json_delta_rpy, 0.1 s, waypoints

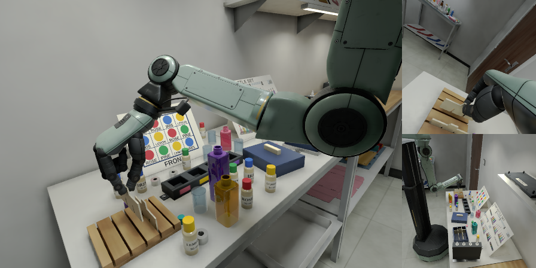R 307 377 128, -2 7 -100, -22 97 7, 0, tips 20 47 148, 23 64 150, 8 53 81, -13 49 72. Base. Camera -135 324 378, 91 -26 -33, -30 -95 -7

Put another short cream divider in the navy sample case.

{"arm": {"position": {"x": 26.9, "y": -35.0, "z": 48.5}, "rotation": {"roll": -1.0, "pitch": 0.2, "yaw": -10.1}, "thumb": {"thumb_x": 1.0, "thumb_y": 8.9, "thumb_z": -2.8}, "index": {"index_x": 0.9, "index_y": -8.7, "index_z": -3.1}, "middle": {"middle_x": 0.0, "middle_y": 0.0, "middle_z": -2.9}, "ring": {"ring_x": 0.0, "ring_y": 1.3, "ring_z": -3.5}}, "base": {"forward": 0.2, "left": 0.0, "turn_left": -0.1}}
